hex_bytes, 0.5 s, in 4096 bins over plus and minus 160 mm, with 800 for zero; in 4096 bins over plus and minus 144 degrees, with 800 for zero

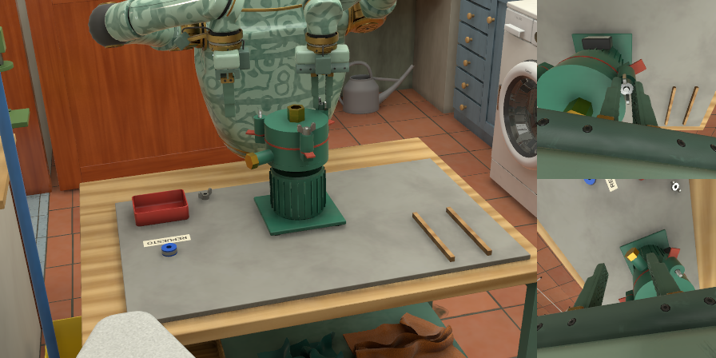R -99 533 1403, 0 100 1, -8 -1 100, 54. L 93 580 1525, -1 100 1, 100 1 0, 16. Base. Camera 836, -2 45 89, 100 4 0

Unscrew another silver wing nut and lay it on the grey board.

71C6238238007FE8A682D8017FE7FC7FA7FA57DFFA800800800
